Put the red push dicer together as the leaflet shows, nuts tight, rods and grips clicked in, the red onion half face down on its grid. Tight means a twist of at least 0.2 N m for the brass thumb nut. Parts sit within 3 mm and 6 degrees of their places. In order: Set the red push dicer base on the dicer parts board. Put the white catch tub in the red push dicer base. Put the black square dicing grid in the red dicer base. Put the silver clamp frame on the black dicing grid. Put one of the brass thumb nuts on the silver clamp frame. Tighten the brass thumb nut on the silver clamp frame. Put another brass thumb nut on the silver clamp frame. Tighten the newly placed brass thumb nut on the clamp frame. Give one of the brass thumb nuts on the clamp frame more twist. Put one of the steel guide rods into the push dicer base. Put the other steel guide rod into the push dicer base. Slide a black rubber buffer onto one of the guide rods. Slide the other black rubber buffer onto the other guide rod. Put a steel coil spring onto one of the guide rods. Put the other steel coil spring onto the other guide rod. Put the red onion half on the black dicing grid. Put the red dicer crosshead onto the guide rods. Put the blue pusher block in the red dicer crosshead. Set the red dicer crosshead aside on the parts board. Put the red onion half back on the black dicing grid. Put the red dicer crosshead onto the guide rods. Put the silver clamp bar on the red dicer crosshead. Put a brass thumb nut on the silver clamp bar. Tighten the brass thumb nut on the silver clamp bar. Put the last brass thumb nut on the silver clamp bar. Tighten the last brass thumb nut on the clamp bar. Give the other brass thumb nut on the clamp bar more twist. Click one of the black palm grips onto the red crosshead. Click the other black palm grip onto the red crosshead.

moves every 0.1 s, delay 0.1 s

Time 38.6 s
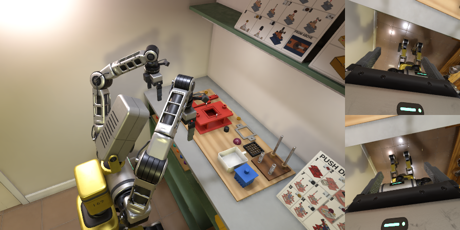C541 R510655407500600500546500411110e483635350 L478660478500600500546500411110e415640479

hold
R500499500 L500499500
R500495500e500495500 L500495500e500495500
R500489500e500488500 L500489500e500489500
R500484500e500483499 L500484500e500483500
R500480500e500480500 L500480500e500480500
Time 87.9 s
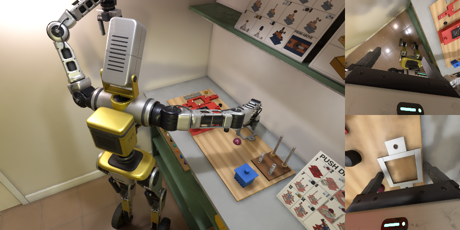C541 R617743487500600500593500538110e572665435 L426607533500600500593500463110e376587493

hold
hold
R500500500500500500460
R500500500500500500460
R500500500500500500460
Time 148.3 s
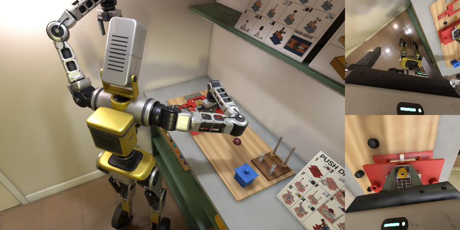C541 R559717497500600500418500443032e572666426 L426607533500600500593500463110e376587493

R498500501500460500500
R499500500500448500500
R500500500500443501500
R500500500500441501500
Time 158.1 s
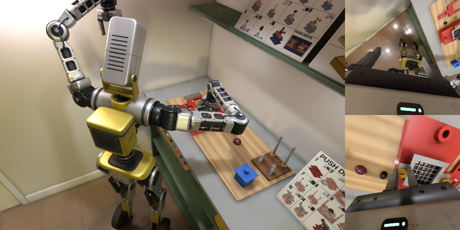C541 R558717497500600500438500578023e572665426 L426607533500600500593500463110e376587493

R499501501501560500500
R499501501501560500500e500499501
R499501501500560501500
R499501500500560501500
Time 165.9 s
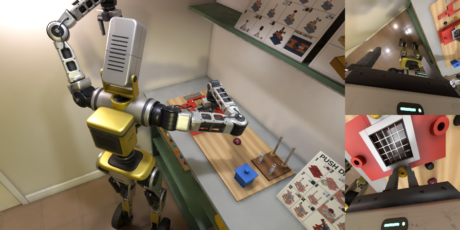C541 R559717497500600500600500504023e572667427 L426607533500600500593500463110e376587493

R498501499500560500500e500500499
R498501499500560500500
R497501500500560501500
R497501500500561501500
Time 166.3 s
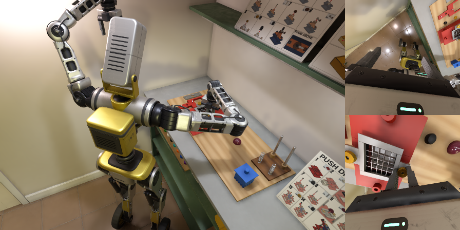C541 R559717497500600500567500426023e572667426 L426607533500600500593500463110e376587493

R497501500500561501500
R498501500500562500500e500500500
R499501501500562500500
R501501500500558500500
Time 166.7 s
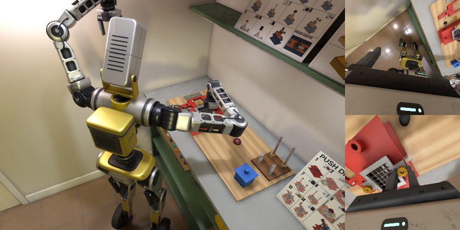C541 R558717497500600500486500401025e572668427 L425607533500600500593500463110e376587493

R501501499500536500500
R501501499500514500500
hold
hold
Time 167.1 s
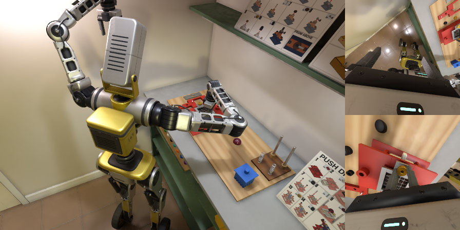C541 R558717497500600501446500416023e572668427 L426607533500600500593500463110e376587493

hold
R501500498499501500515
R501500498499501500509
R501501499
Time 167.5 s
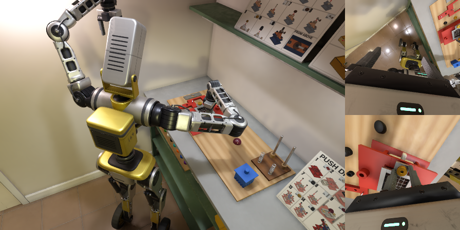C541 R558717497500600500445500416032e572668426 L426607533500600500593500463110e376587493

hold
hold
hold
R500491500500500500504
R500483501500498500500
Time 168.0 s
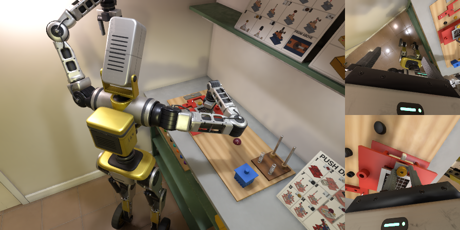C541 R558716497500600500445500416037e572668427 L426607533500600500593500463110e376587493

R499483504500485500500
R497490506500472500500
R497495508500466500500
R497497509500465500500e500498509
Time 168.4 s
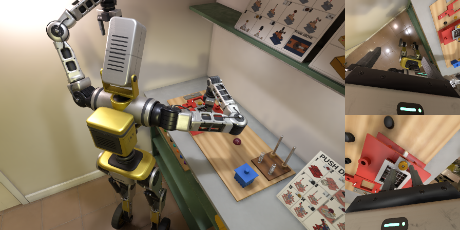C541 R557711499500600500477500403036e572667430 L426607533500600500593500463110e376587493

R497499508500464500500
R496499507500464500500
R497499507500464500500
R498499507500464500500
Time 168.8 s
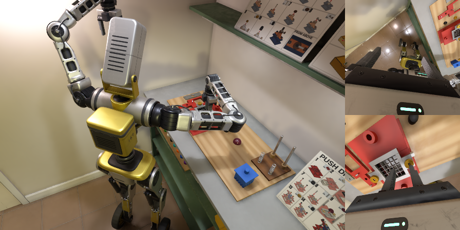C541 R556710502500600500530500405036e572667433 L426607533500600500593500463110e377587493

R497500507500464500500
R497500507500465500500
R497500506500465500500
R497500506500464500500
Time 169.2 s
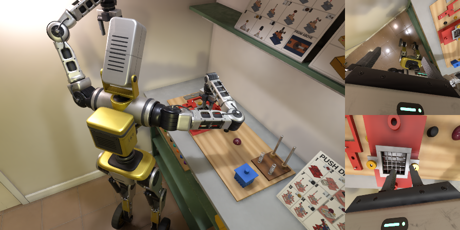C541 R555710505500600500574500433036e571667436 L426607533500600500593500463110e377587493

R498500506500464500500
R498499506500464500500e500496504
R497499506501464500500
R497500506500464500500
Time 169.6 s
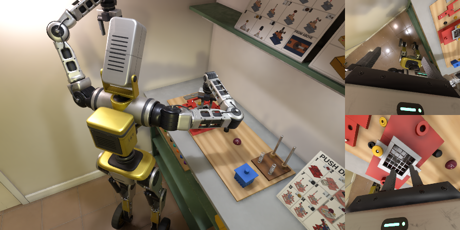C541 R554710508500600500598500481036e571667439 L426607533500600500593500463110e376587493

R498500506500464500500
R498500506500465500500
R497500506500465500500
R497500506500464500500
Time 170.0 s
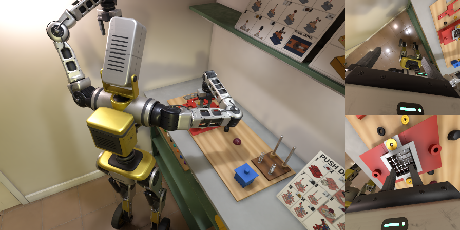C541 R552710511500600500594500533036e570667442 L426607533500600500593500463110e376587493

R498500506500464500500
R498500506500464500500
R497500506500464500500
R497500506501464500500
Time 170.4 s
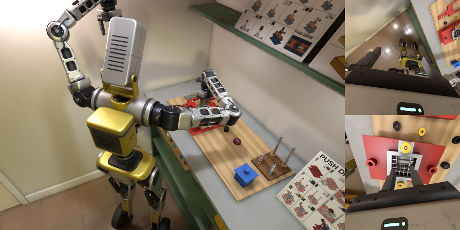C541 R551710513500600500563500577036e569667445 L426607533500600500593500463110e376587493

R498500507501465500500e499497505
R498500507500465500500e499495506
R497500507500464500500
R497500507500464500500
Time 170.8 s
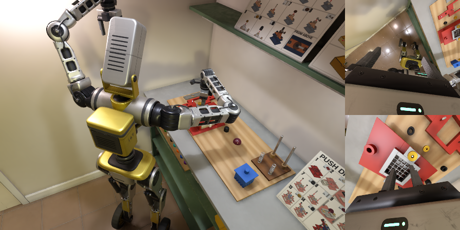C541 R550710516500600500515500599036e569666447 L426607533500600500593500463110e376587493

R497500507500464499500
R497501507500464499500
R497501507500464500500
R497500508501465500500
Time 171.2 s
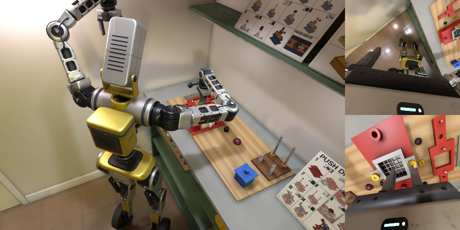C541 R549710519500600500462501593036e567666451 L426607533500600500593500463110e376587493

R496500509501465500500
R496501510500466500500
R496502511500474500500
R496504510500485500500
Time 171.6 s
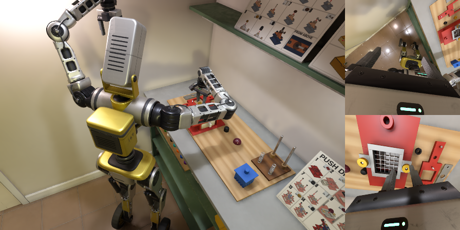C541 R547711524500600500424500565036e566666454 L426607533500600500593500463110e376587493

R497506506500493500500
R499507502
R500508500
R500509500
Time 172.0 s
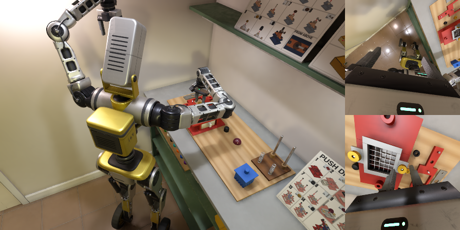C541 R547714525500600500420500560036e565667456 L426607533500600500593500463110e376587493

R500508500
R500507500
R500505500
R500503500
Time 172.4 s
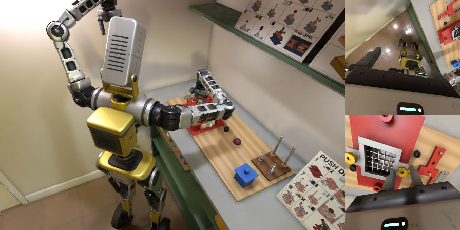C541 R547717525500600500420500560036e565668456 L426607533500600500593500463110e376587493

hold
hold
hold
R500500500500511500464
R500500500500524500500e500499501
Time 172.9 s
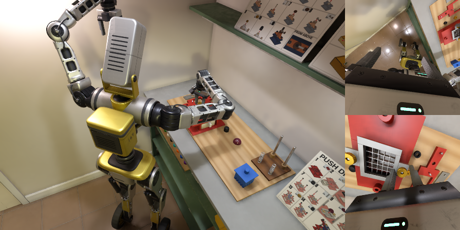C541 R547717525500600500421500562036e565668456 L426607533500600500593500463110e376587493

R500500500500540500500
R499500501500552500500
R499500501500558500500
R499500501500559500500e499503500
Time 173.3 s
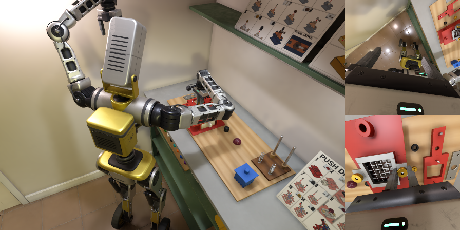C541 R547717525500600500474500597025e565669456 L426607533500600500593500463110e376587493

R499500500500559500500
R499500500500560500500
R500500500500560500500
R501500499500559500500e500502499
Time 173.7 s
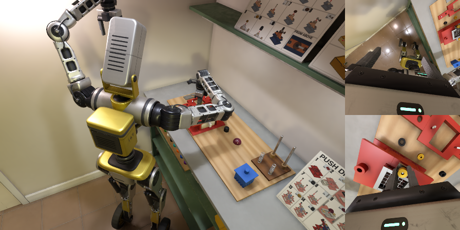C541 R546717525500600500558500581023e564671456 L426607533500600500593500463110e376587493

R500500499500559500500
R500500499500560500500
R500500499500560501500
R499500498500559501500
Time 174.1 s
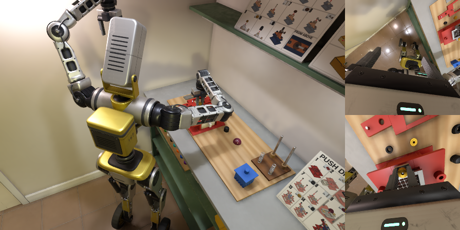C541 R547717526500600500600500508023e563673456 L426607533500600500593500463110e376587493

R499500498500559501500e499503500
R498500498500560501500
R498500498500560501500
R497500499500560501500
